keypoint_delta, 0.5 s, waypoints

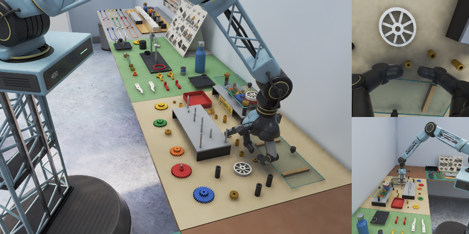R 268 641 752, -2 100 5, -43 -5 90, 23, tips 0 -24 157, 30 125 157, 0 22 160, -30 125 157. Base. Camera 666, 0 54 84, 100 0 0

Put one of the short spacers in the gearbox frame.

R500520500495499510505501490t500505500i500500500m500494500r500500500 B500500500
